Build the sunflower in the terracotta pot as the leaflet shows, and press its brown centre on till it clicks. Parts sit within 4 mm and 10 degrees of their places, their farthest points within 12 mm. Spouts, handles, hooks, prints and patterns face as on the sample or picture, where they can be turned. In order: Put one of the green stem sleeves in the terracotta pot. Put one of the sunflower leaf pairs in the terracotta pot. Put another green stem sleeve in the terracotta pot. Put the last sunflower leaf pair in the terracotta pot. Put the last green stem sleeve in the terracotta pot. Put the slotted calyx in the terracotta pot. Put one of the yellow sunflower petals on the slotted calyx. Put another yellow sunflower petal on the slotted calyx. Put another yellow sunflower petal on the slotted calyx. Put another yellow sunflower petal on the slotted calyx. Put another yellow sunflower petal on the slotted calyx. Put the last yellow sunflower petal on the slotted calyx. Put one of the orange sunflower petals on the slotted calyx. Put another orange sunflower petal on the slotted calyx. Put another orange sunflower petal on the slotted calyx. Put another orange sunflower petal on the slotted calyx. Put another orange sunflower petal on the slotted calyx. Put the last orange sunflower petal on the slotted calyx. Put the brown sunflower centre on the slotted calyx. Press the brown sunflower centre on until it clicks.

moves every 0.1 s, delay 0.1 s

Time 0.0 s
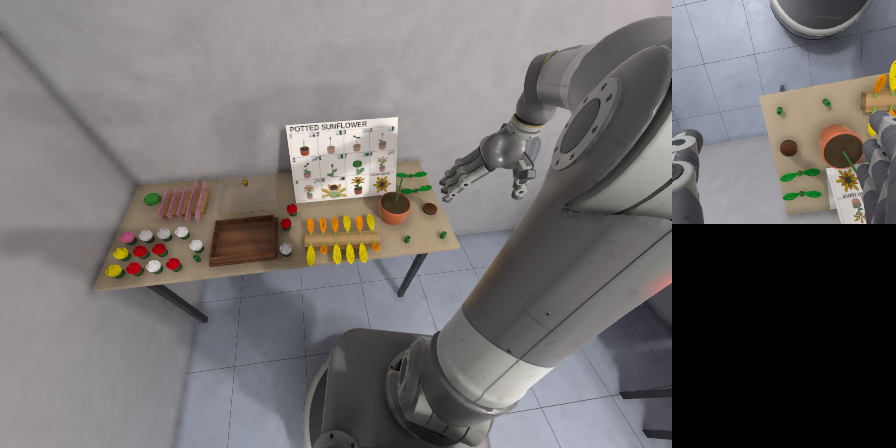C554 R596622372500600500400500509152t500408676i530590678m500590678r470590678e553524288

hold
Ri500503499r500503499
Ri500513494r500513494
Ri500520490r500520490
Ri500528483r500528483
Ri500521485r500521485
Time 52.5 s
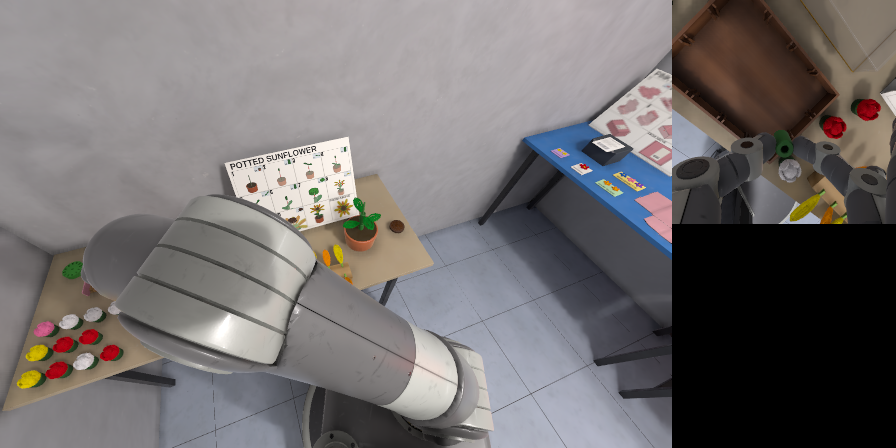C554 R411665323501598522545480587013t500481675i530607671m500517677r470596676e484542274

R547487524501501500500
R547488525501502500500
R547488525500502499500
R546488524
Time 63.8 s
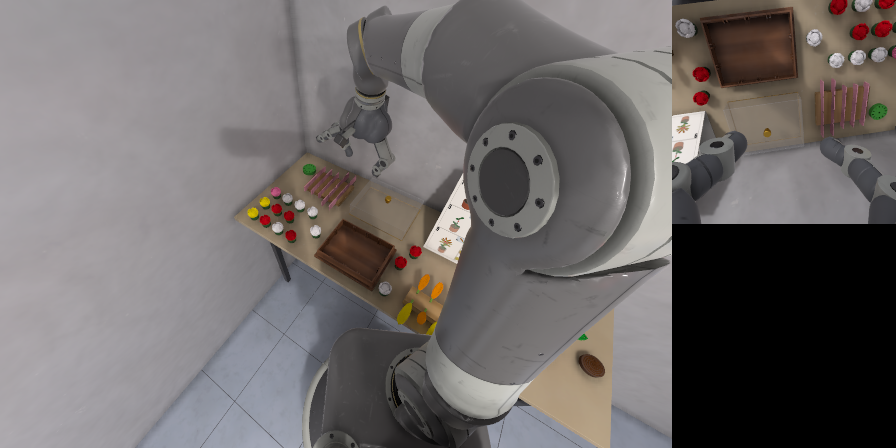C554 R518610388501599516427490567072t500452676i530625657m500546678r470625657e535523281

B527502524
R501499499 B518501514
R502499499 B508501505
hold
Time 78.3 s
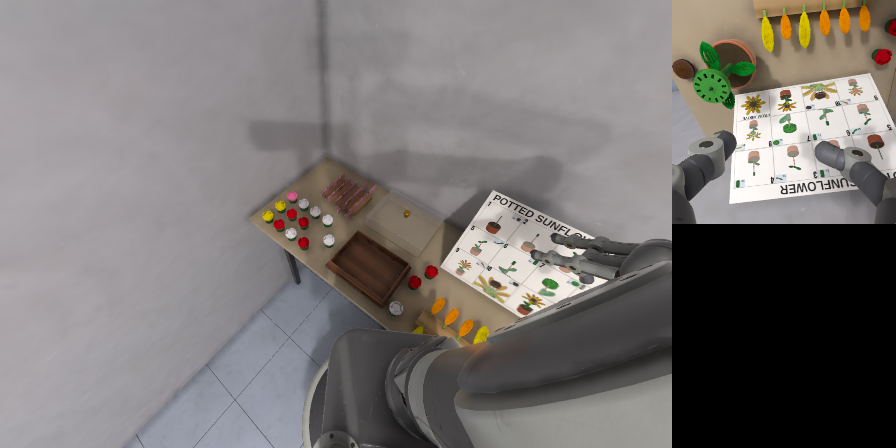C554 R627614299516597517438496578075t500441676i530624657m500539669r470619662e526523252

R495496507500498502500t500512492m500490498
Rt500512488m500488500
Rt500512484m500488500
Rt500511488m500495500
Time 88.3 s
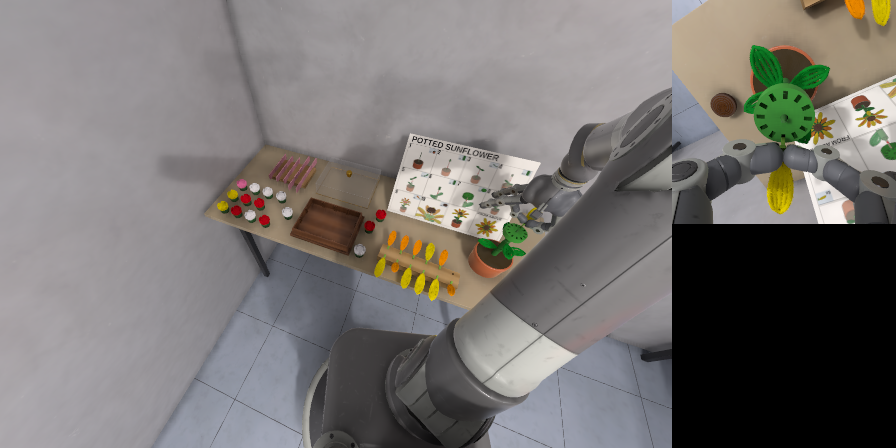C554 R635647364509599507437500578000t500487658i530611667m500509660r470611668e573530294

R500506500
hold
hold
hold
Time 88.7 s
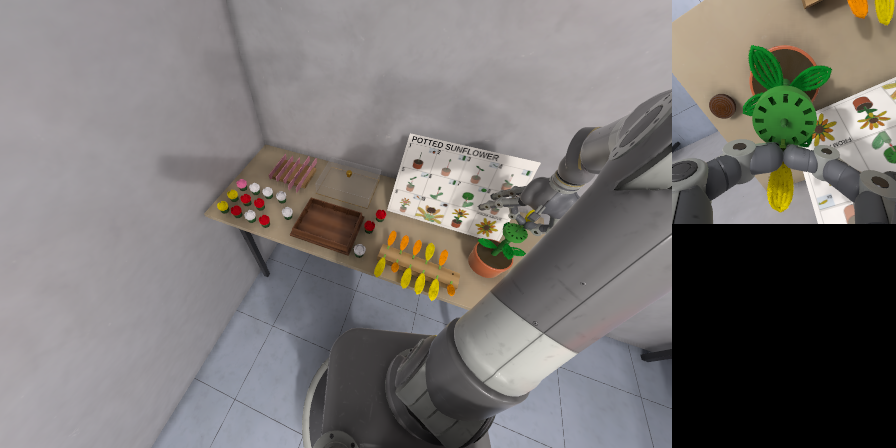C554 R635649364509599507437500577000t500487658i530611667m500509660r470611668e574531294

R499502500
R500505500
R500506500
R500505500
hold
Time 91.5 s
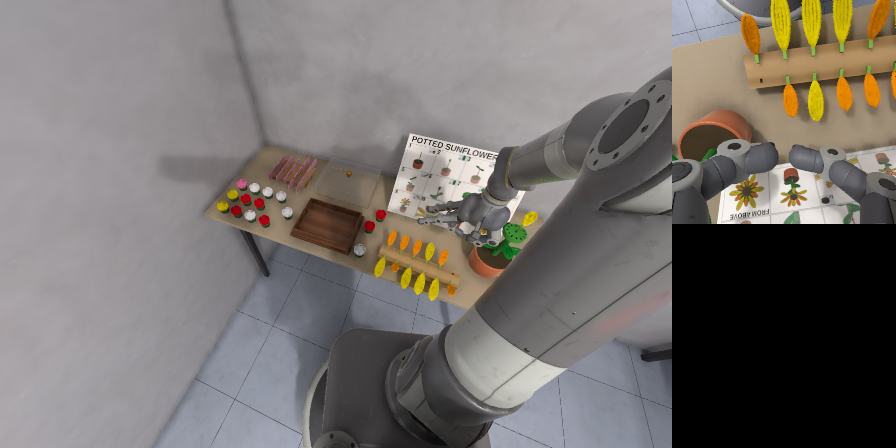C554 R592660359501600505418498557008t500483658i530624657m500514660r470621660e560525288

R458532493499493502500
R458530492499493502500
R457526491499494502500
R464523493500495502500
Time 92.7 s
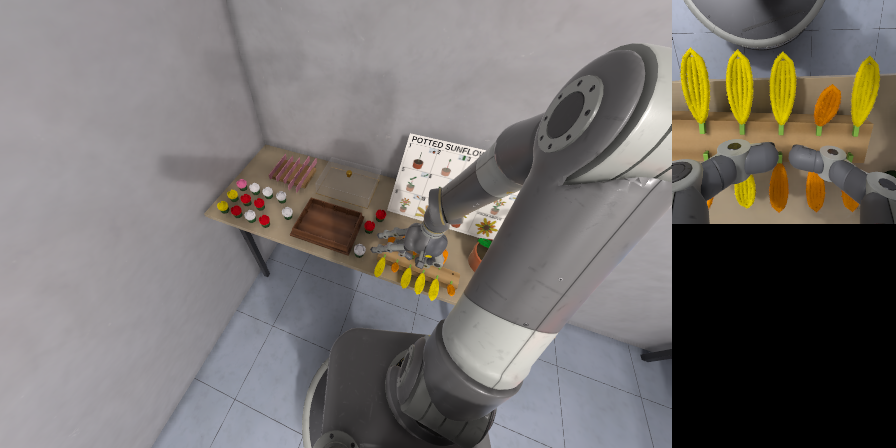C554 R563683353497600502410496543008t500483658i530624657m500514660r470625657e560530301

R500517500
R500519500
R501517500500499500500
R500513499
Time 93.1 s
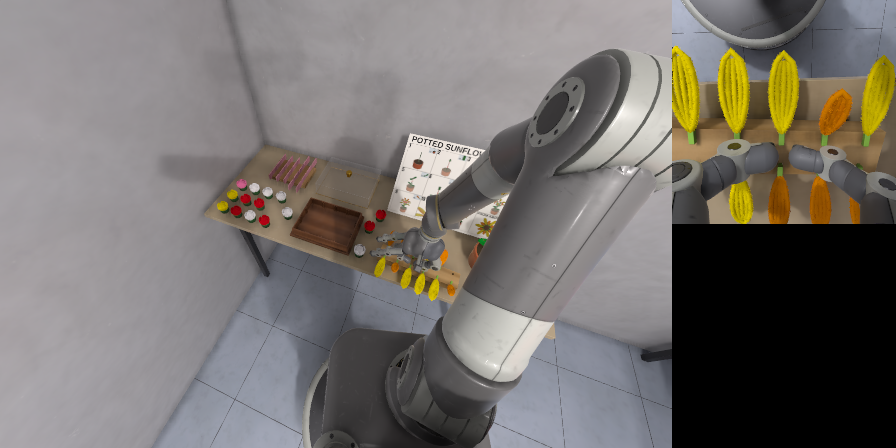C554 R563690353496600502410496543008t500483658i530624657m500514660r470625657e562532306

R500509500
R500504500
hold
hold
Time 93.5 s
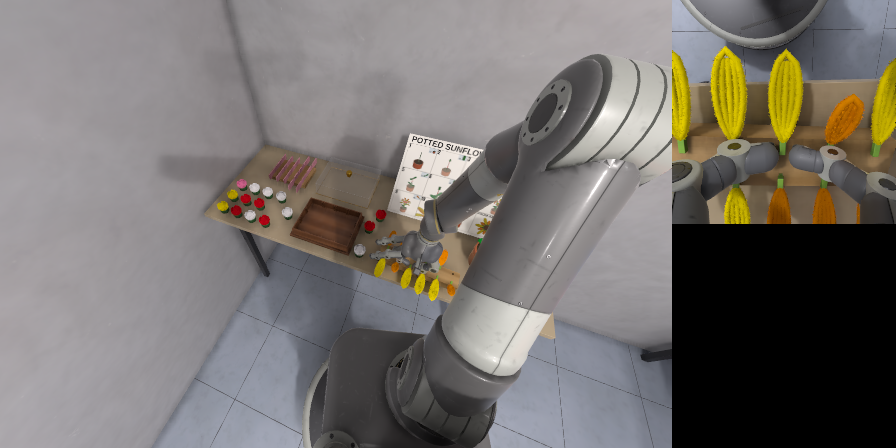C554 R563693353496600502410496542008t500483658i530624657m500514660r470625657e563535310

hold
Rt500505500m500495500
R500501500
Rt500505500m500495500
Rt500504500m500495500
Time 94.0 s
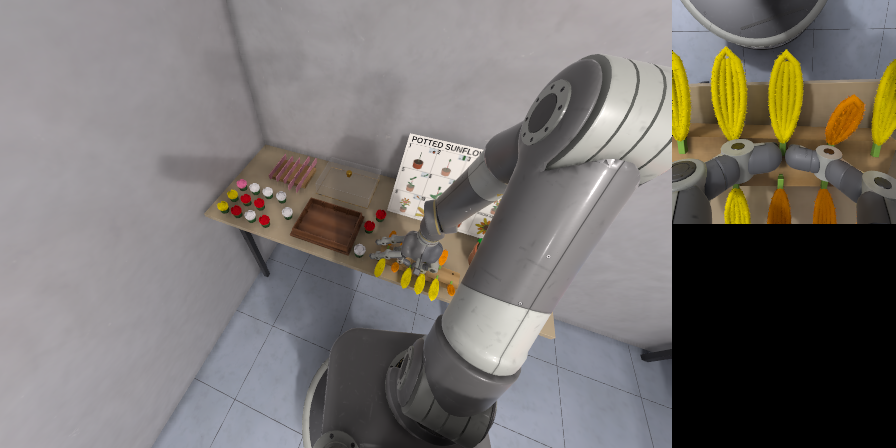C554 R563693353496600502410496543002t500486658i530624657m500511660r470625657e563535310

Rt500504500
Rt500500499i500499501m500498498r500498502
R500502500t500500498i500495505m500497497r500495504
Ri500494505r500494505
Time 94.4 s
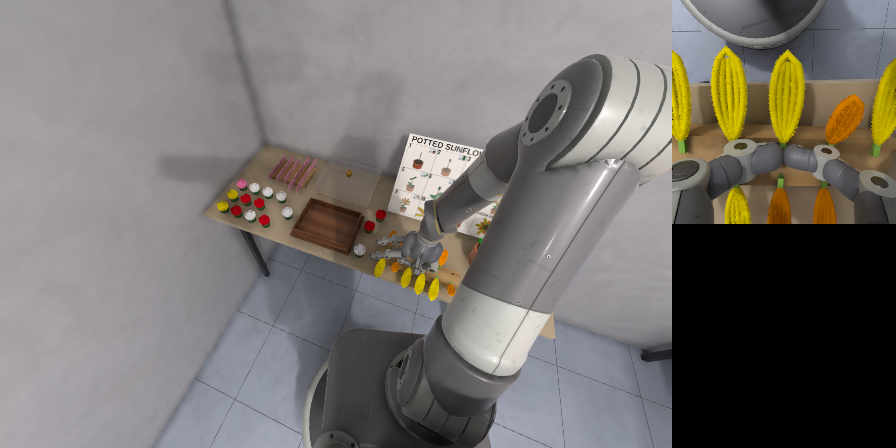C554 R563693353496600502410496543000t500487658i530624657m500509660r470624658e563535310

Rt500502499i500492506m500496499r500493505
Ri500495504r500495504
R500499500i500494505r500495504
R500492499
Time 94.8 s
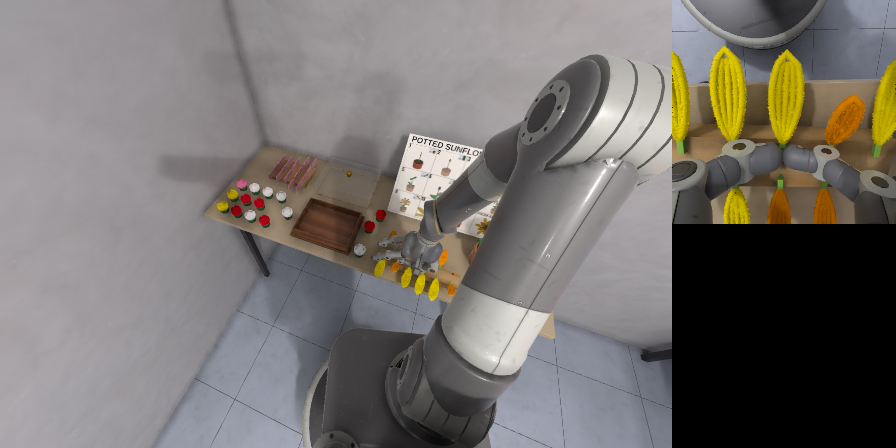C554 R563694353496600502410496543000t500487658i530616664m500509660r470617663e563535310

R501484500500501501500i500497502r500495504
R505479501500505500500i500501499
R510478502500509500500
R514480503500513500500i500499500
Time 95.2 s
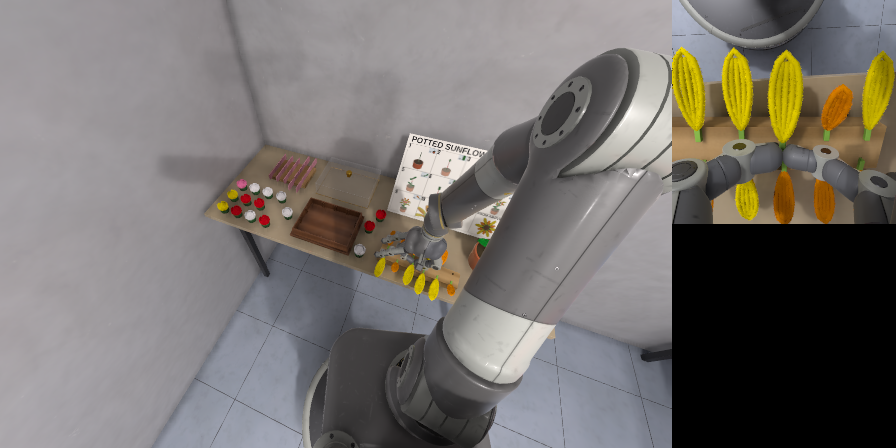C554 R564686353496600503412496547000t500487658i530613666m500509660r470612667e562532304

R518482504499517500500
R519484504499518500500i500497502
R520485504500517500500
R519486503500517500500
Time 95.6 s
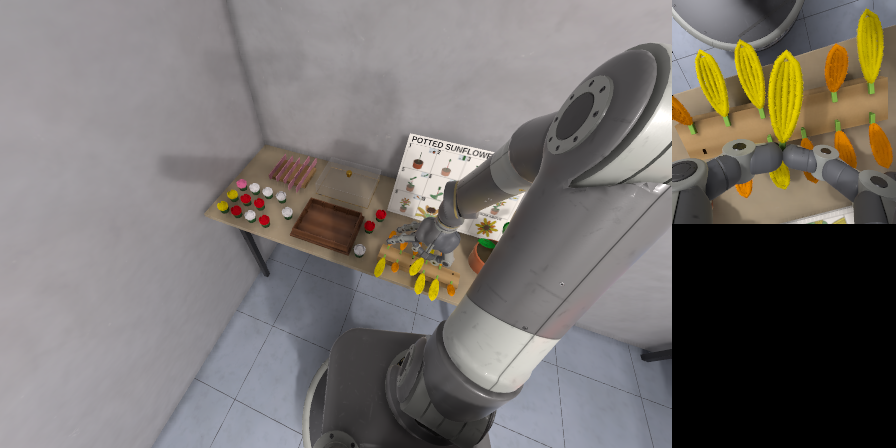C554 R572679355497600503426496567000t500487658i530611667m500509660r470611668e561529298

R520486504500518500500
R520487505499518500500
R520488504499517500500
R519488504500517500500
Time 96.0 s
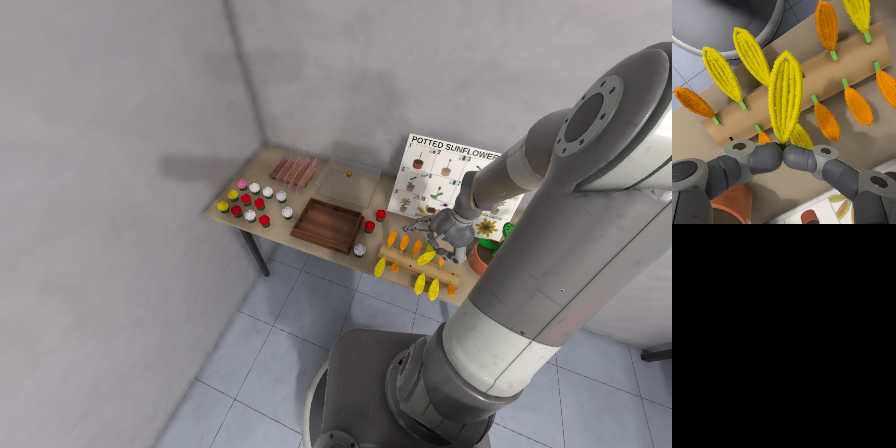C554 R581673357498600503447496585000t500487658i530611668m500509660r470611668e560528295

R520487504500518500500
R520487504500518500500
R521487503500517500500
R523485503500517500500
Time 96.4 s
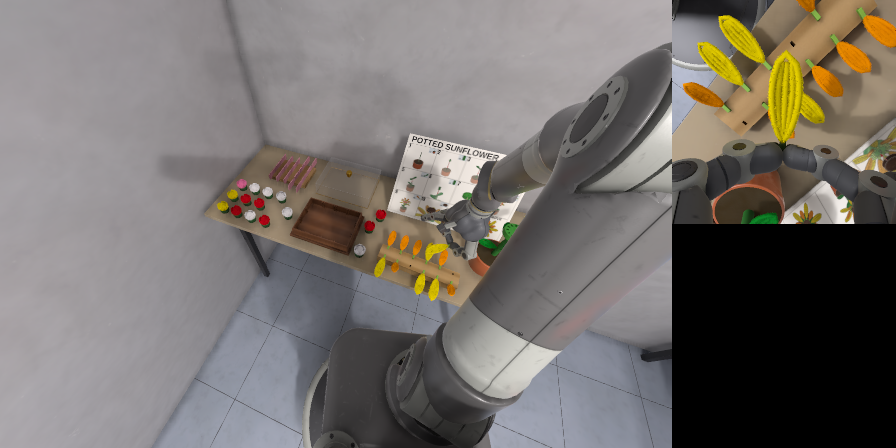C554 R589667359498600504472496596000t500487658i530611668m500509660r470611668e560527294

R526483504500518500500
R530479504499518500500
R534474505499517500500
R535471505500517500500
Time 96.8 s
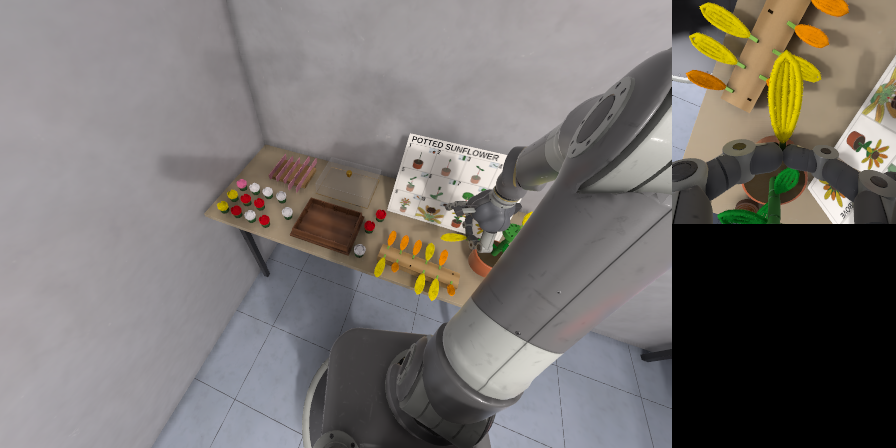C554 R602658361499600504499496600000t500487658i530611668m500509660r470611668e561527293

R534472505500517500500
R532476506500517500500
R528481505500516500500
R520489504500512500500
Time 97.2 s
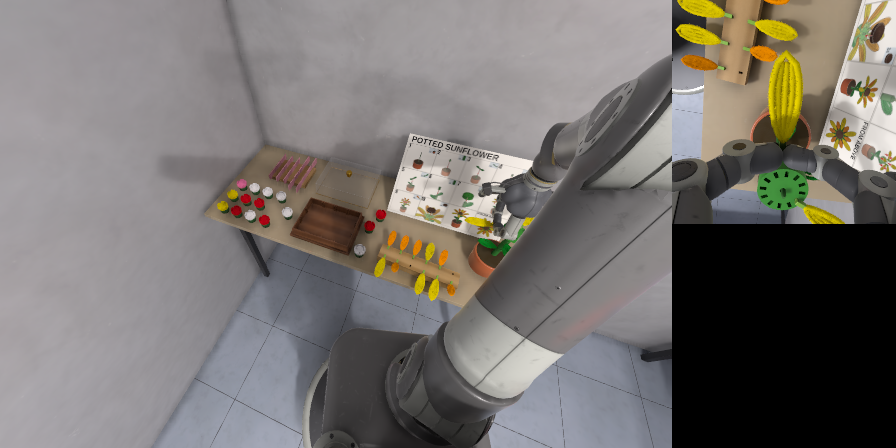C554 R616647363500600504525496597000t500487658i530611668m500509660r470611668e563528293

R512497502500508499500
R505501501
hold
R500499500500500500500
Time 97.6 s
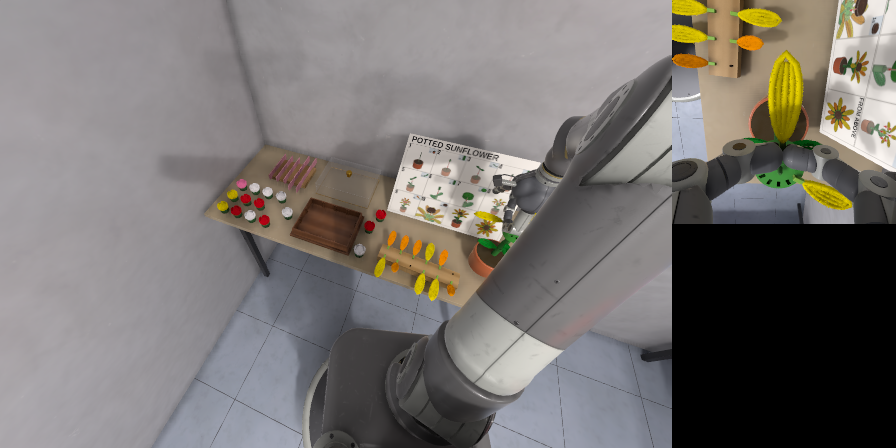C554 R621645364501600504535496594000t500487658i530611668m500509660r470611668e565529295

hold
hold
R504501498499500501500
R507502497499500502500
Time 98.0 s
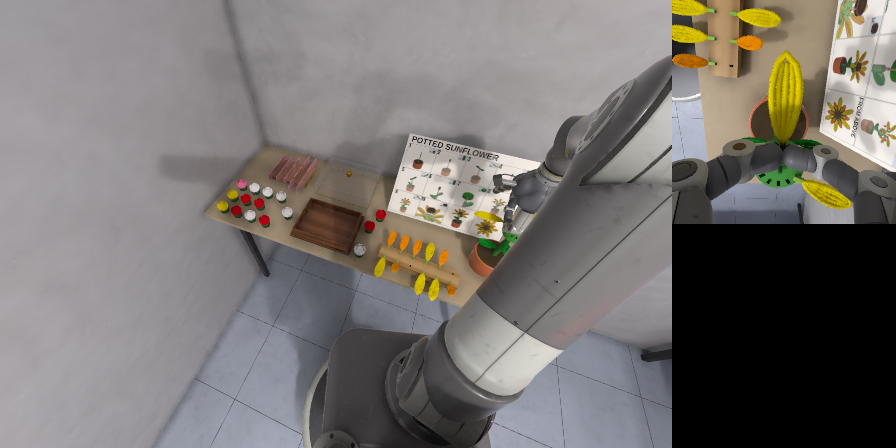C554 R621645364500600504535496593000t500487658i530611668m500509660r470611668e565529295

R510503497499500503500
R509503497499500503500
R505503498
R501504499
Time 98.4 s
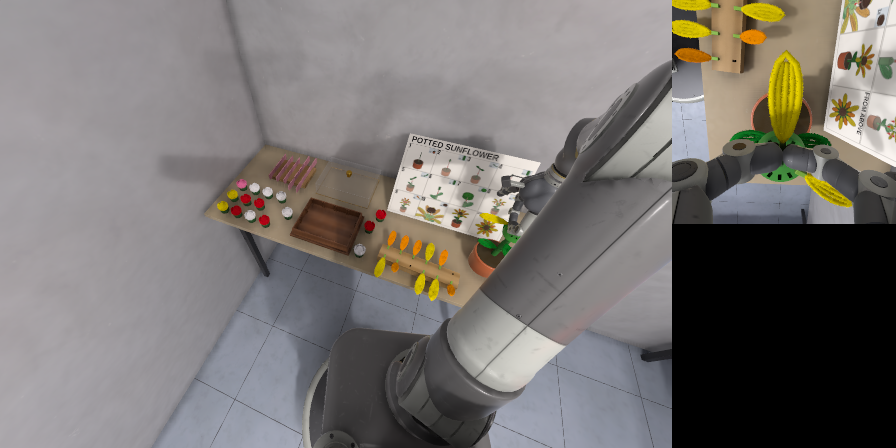C554 R625646362496600502535499594000t500487658i530611668m500509660r470611668e568530297

R500505499
R500506500
R500504500
hold
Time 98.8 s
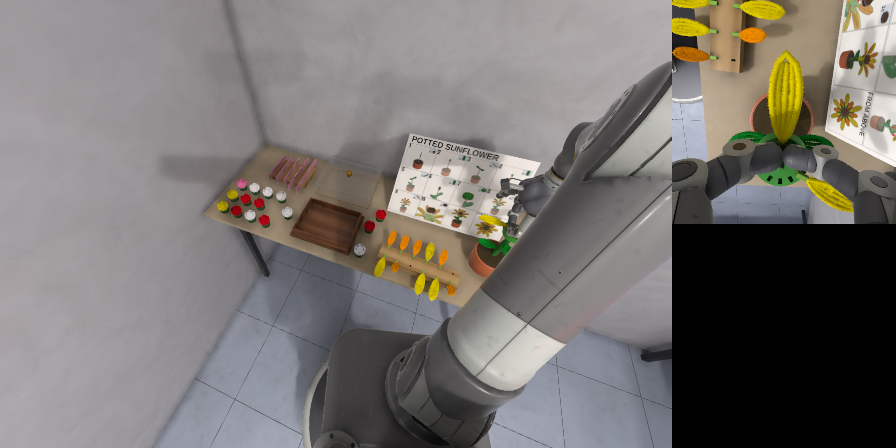C554 R625649362496600502536499593000t500487658i530611668m500509660r470611668e569531298

hold
hold
R500502500
R500504500
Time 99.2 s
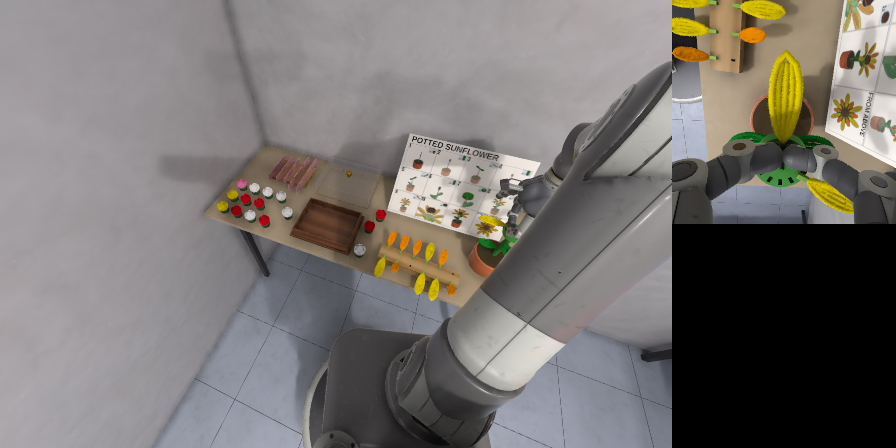C554 R625649362497600502535499593000t500487658i530611668m500509660r470611668e569531298

R500505500
R500505500
R500503500
hold
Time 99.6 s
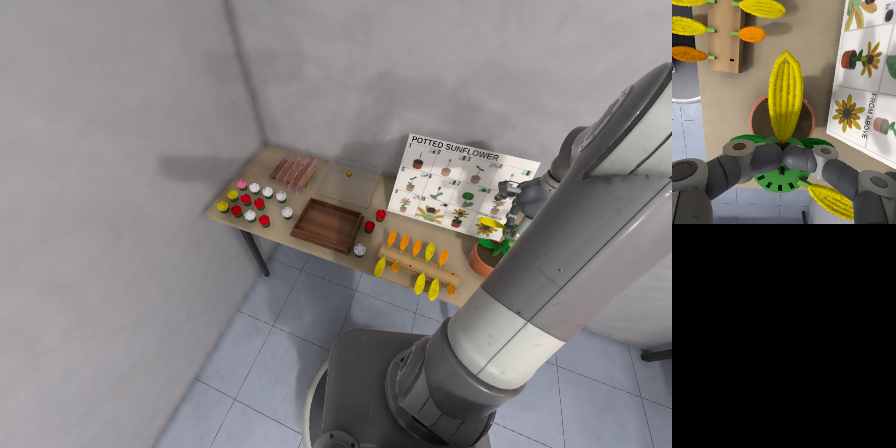C554 R625651362496600502535499593000t500487658i530611668m500509660r470611668e569531299

hold
Rt500502499m500498498
Rt500501500m500499500
Rt500499500m500501500
Rt500497500m500502500
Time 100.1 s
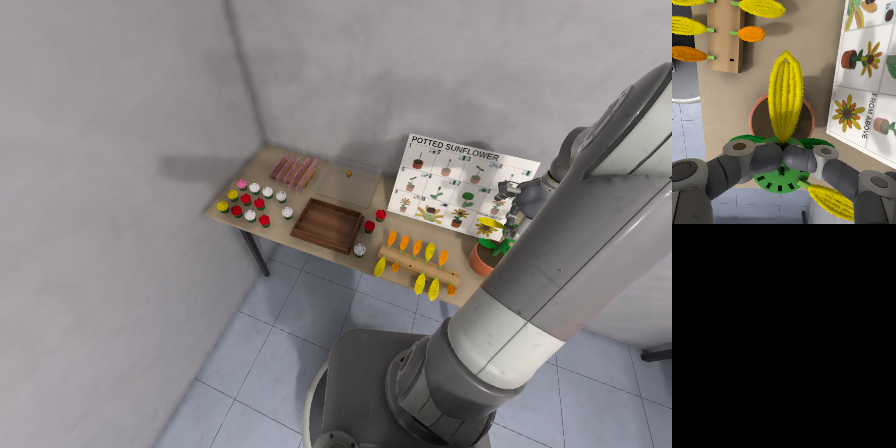C554 R625651362497600502535499593000t500487658i530611668m500509660r470611668e570531299

Rt500495500i500505497m500506500r500504497
Rt500497500i500509493r500509493
Ri500510492r500511492
Ri500508493r500509493
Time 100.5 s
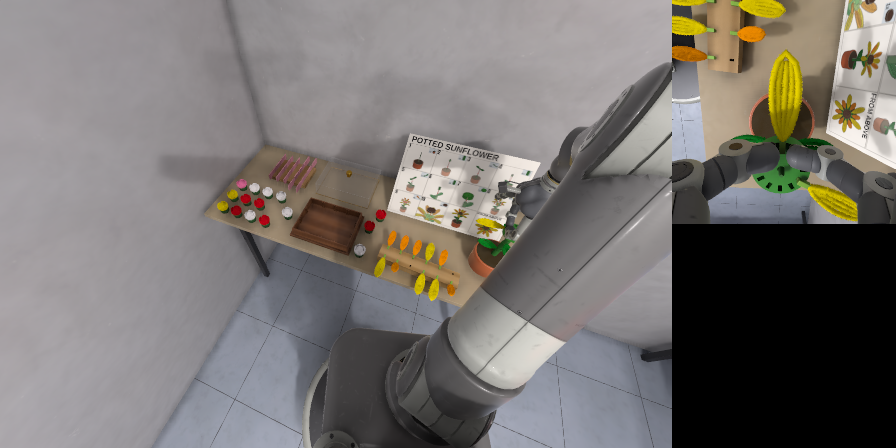C554 R625651362497600502535499593007t500483658i530615665m500513660r470614665e570531299

R500498500i500506495
R499489499500501500500r500502498
R497481497500503500500i500502498r500503497
R489481491500508500500r500504496
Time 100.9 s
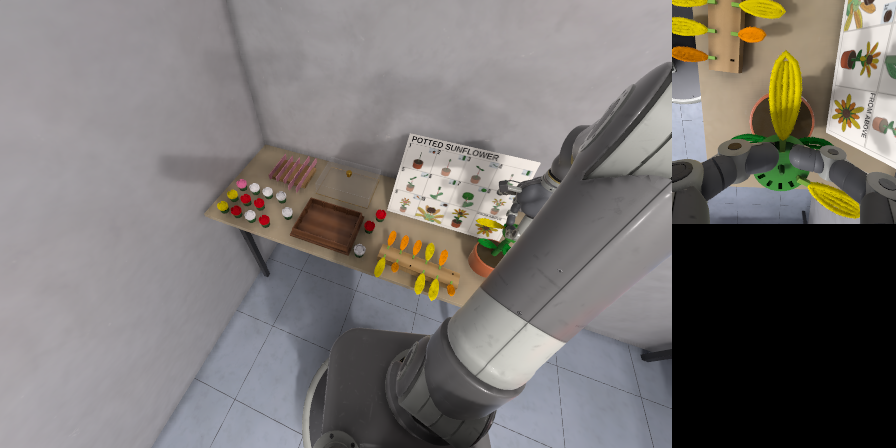C554 R625649362497600502536499593009t500483658i530624658m500515660r470621660e569531298

R481485485500514499500
R476490481500517499500r500505496
R474493481500518500500
R475496481500519500500r500503497
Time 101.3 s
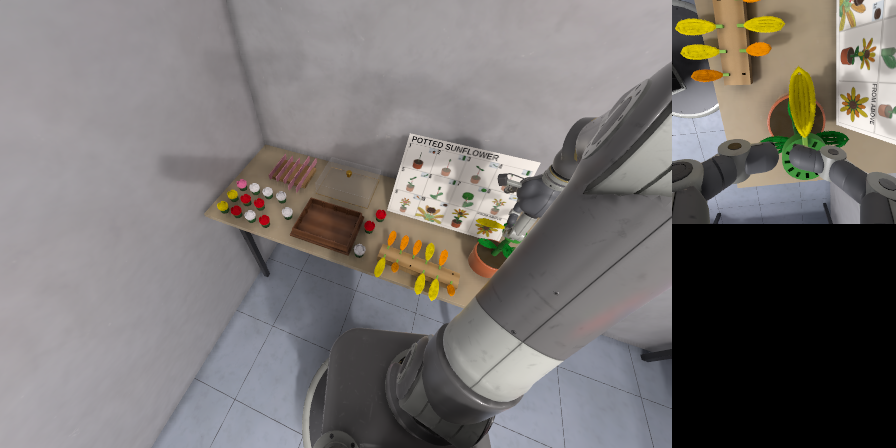C554 R618642357498600503553498585009t500483658i530624657m500515660r470622659e561526289

R475498482500519499500
R475500482500519499500
R475501483500518500500
R475503484500518500500
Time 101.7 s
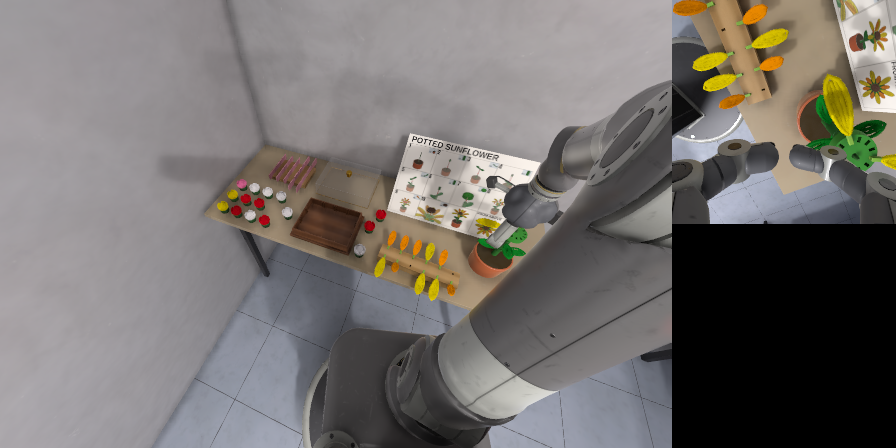C554 R607641348501600504575497566009t500483658i530624657m500515660r470625657e553522278

R475505485499519499500
R474509487499519499500
R474514491500518500500
R475520495500519500500
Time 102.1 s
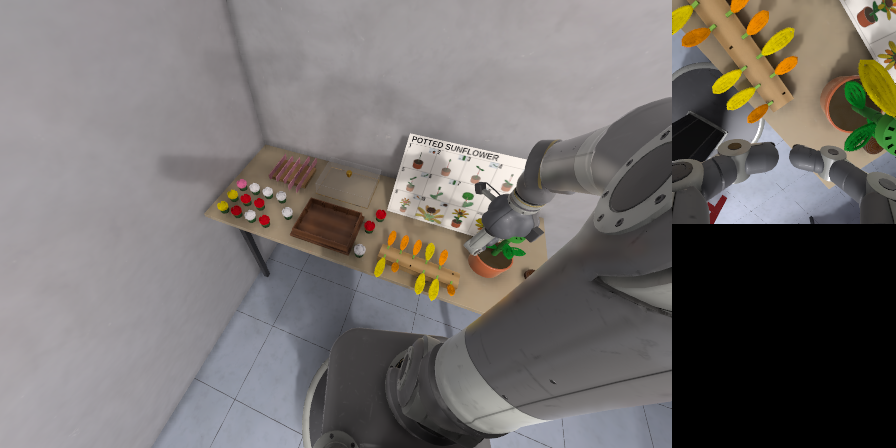C554 R596643342503600504591495542009t500483658i530624657m500515660r470625657e548521269

R477526500499519499500
R479531506499519499500
R481533509500518500500
R483532510500519500500
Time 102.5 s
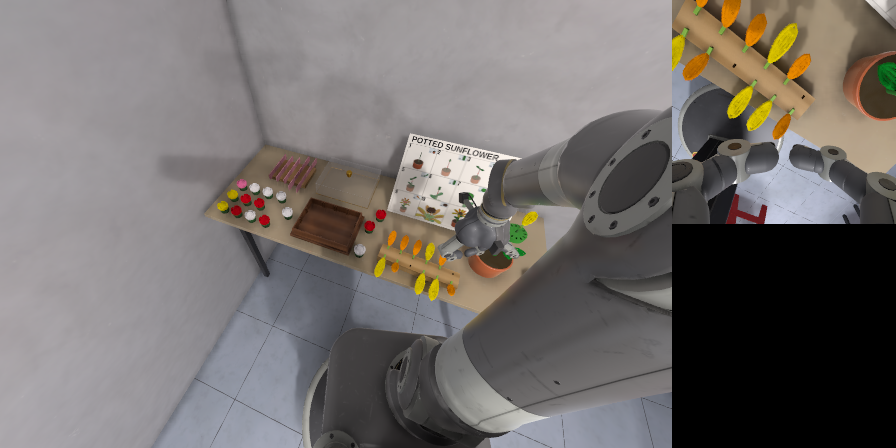C554 R585655341505600502599494514009t500483658i530624657m500515660r470625657e548521273

R484530510500519499500
R486529509500519499500
R487528508500518499500
R488528508500518499500
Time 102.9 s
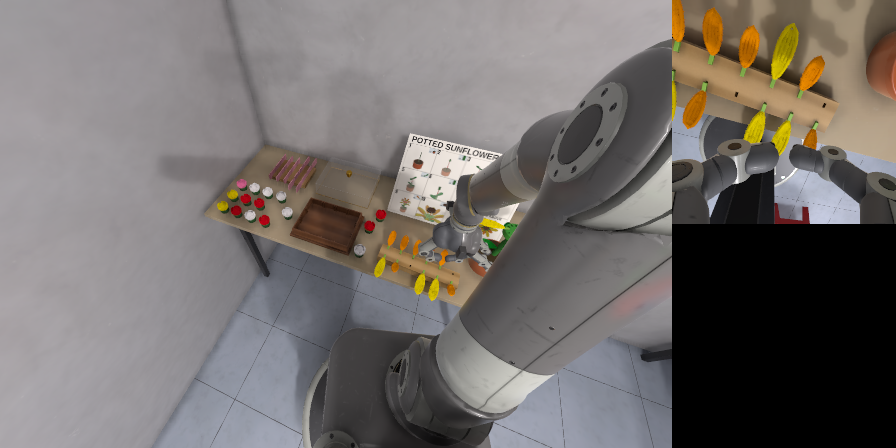C554 R578668345507600499599493485009t500483658i530624657m500515660r470625657e551524287

R489528508500517499500
R492524505500514500500
R495519503501509500500
R498511501501505500500
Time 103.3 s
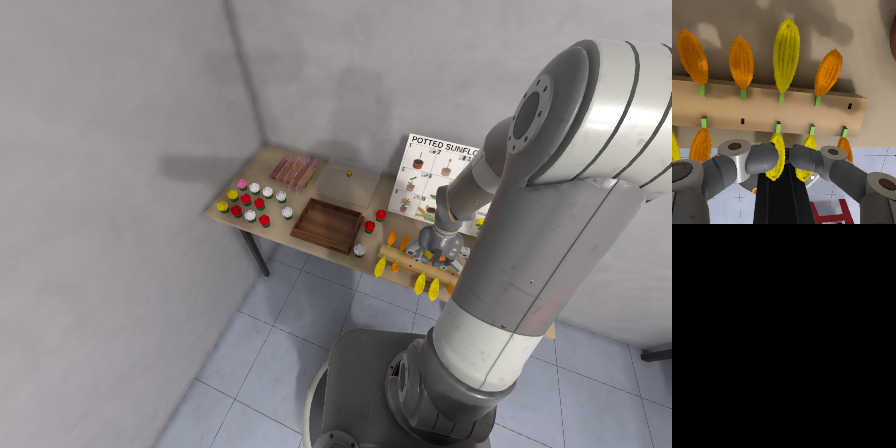C554 R574680348507600496592492461009t500483658i530624657m500515660r470625657e552528300

hold
hold
hold
R500508499500499500500
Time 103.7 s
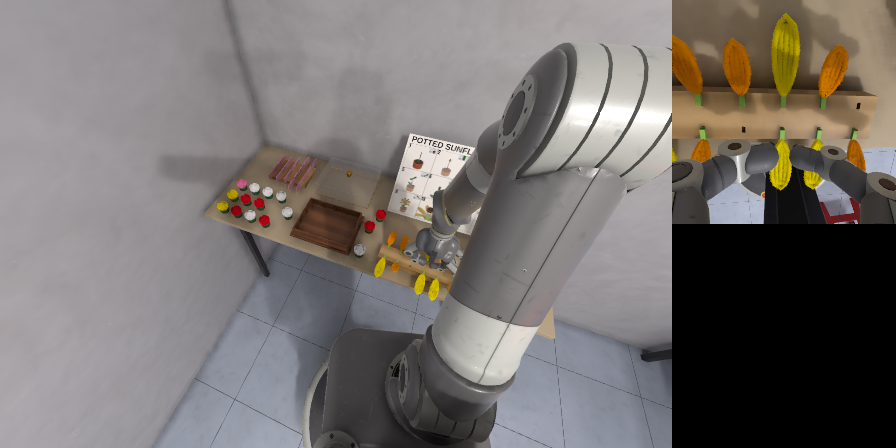C554 R573683349507600497590492457009t500483658i530624657m500515660r470625657e551530303

R501517498500498500500
R501519499
R501516499
R500512500
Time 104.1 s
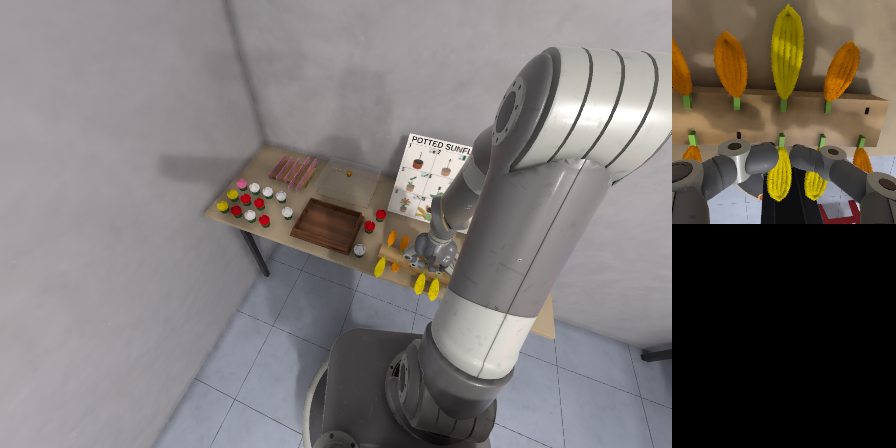C554 R573688348507600497591492459009t500483658i530624657m500515660r470625657e553532308

R500509500
R500505500
hold
hold
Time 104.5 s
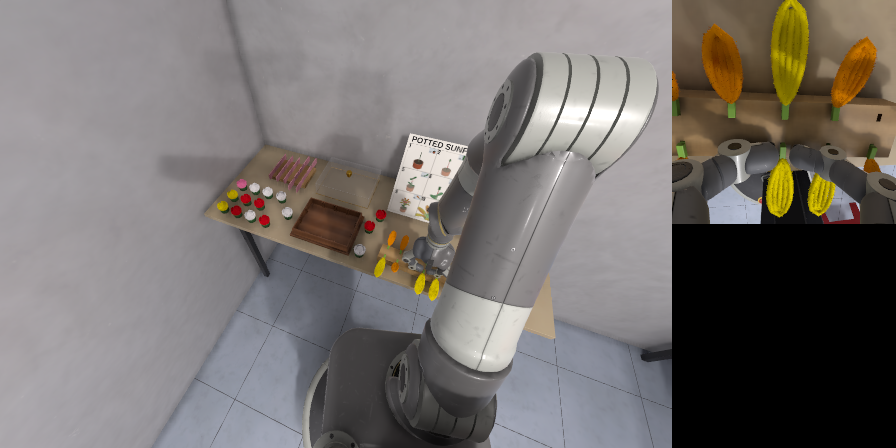C554 R573693348507600497591492459009t500483658i530624657m500515660r470625657e553534312

Rt500504500m500495500
Rt500505500
R500501500t500505500m500494500
Rt500504500m500495500
